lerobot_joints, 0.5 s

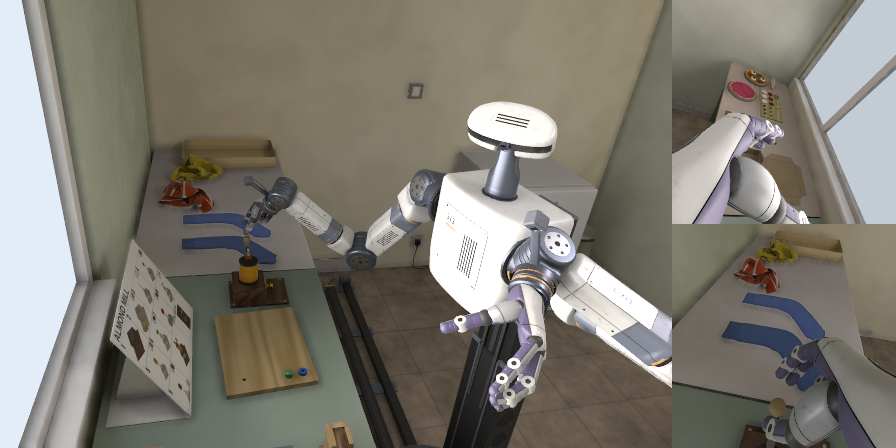R joints 16 28 24 106 -12 -102 86, 482 -596 218, 48 -11 -87, -32 -95 -6, 44, tips 15 18 124, 24 76 126, 6 76 125, -10 41 65, -21 39 59. L joints 23 94 16 136 52 -98 147, 452 436 572, 92 -6 -39, -3 -100 7, 96, tips 15 12 123, 21 -106 124, 4 -106 125, -13 -107 122, -28 -104 102. Torso joints 831. Base. Camera 858 826 1040, -38 -79 -48, -92 40 8
{"right_j1.pos": 15.6, "right_j2.pos": 28.3, "right_j3.pos": 23.8, "right_j4.pos": 106.3, "right_j5.pos": -12.2, "right_j6.pos": -101.5, "right_j7.pos": 86.5, "right_grip.pos": 45, "right_thumb_x.pos": 15.0, "right_thumb_y.pos": 17.7, "right_thumb_z.pos": 124.4, "right_index_x.pos": 23.5, "right_index_y.pos": 76.2, "right_index_z.pos": 125.5, "right_middle_x.pos": 6.0, "right_middle_y.pos": 76.2, "right_middle_z.pos": 125.5, "right_ring_x.pos": -10.0, "right_ring_y.pos": 40.7, "right_ring_z.pos": 65.5, "right_little_x.pos": -21.2, "right_little_y.pos": 38.9, "right_little_z.pos": 59.1, "left_j1.pos": 23.2, "left_j2.pos": 93.7, "left_j3.pos": 16.3, "left_j4.pos": 136.4, "left_j5.pos": 52.2, "left_j6.pos": -97.6, "left_j7.pos": 147.3, "left_grip.pos": 100, "left_thumb_x.pos": 15.0, "left_thumb_y.pos": 12.0, "left_thumb_z.pos": 123.1, "left_index_x.pos": 21.1, "left_index_y.pos": -105.6, "left_index_z.pos": 124.2, "left_middle_x.pos": 4.0, "left_middle_y.pos": -106.2, "left_middle_z.pos": 125.3, "left_ring_x.pos": -12.6, "left_ring_y.pos": -106.9, "left_ring_z.pos": 121.5, "left_little_x.pos": -28.2, "left_little_y.pos": -104.4, "left_little_z.pos": 102.2, "t1.pos": 831.4, "forward.pos": 0.0, "left.pos": 0.0, "turn_left.pos": 0.0}

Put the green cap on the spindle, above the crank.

{"right_j1.pos": 17.2, "right_j2.pos": 29.1, "right_j3.pos": 23.8, "right_j4.pos": 106.6, "right_j5.pos": -11.7, "right_j6.pos": -103.8, "right_j7.pos": 85.3, "right_grip.pos": 47, "right_thumb_x.pos": 15.0, "right_thumb_y.pos": 13.7, "right_thumb_z.pos": 124.9, "right_index_x.pos": 23.0, "right_index_y.pos": 81.2, "right_index_z.pos": 126.0, "right_middle_x.pos": 6.0, "right_middle_y.pos": 70.7, "right_middle_z.pos": 123.0, "right_ring_x.pos": -10.0, "right_ring_y.pos": 40.6, "right_ring_z.pos": 65.0, "right_little_x.pos": -21.2, "right_little_y.pos": 38.6, "right_little_z.pos": 58.4, "left_j1.pos": 23.1, "left_j2.pos": 93.9, "left_j3.pos": 16.3, "left_j4.pos": 136.4, "left_j5.pos": 52.3, "left_j6.pos": -97.5, "left_j7.pos": 147.3, "left_grip.pos": 100, "left_thumb_x.pos": 15.0, "left_thumb_y.pos": 12.0, "left_thumb_z.pos": 123.1, "left_index_x.pos": 21.1, "left_index_y.pos": -105.6, "left_index_z.pos": 124.2, "left_middle_x.pos": 4.0, "left_middle_y.pos": -106.2, "left_middle_z.pos": 125.3, "left_ring_x.pos": -12.6, "left_ring_y.pos": -106.9, "left_ring_z.pos": 121.5, "left_little_x.pos": -28.2, "left_little_y.pos": -104.4, "left_little_z.pos": 102.2, "t1.pos": 831.0, "forward.pos": -0.1, "left.pos": -0.1, "turn_left.pos": 0.0}
